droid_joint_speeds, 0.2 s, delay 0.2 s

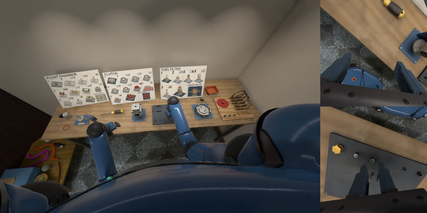R joints -4 7 94 0 -101 -18, 482 -185 62, 0 0 -100, -38 92 0, 25. L joints 6 -12 132 0 -99 -160, 418 250 174, 37 4 -93, 40 -91 13, 94. Torso joints 791. Base. Camera 98 -14 864, 53 -11 -84, -21 -98 0

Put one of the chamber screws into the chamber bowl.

[0.00, 0.00, -0.12, 0.00, 0.12, 0.00, 0.76, 0.00, 0.00, 0.00, 0.00, 0.00, 0.00, 0.00, 0.000, 0.000, 0.000, 0.00]
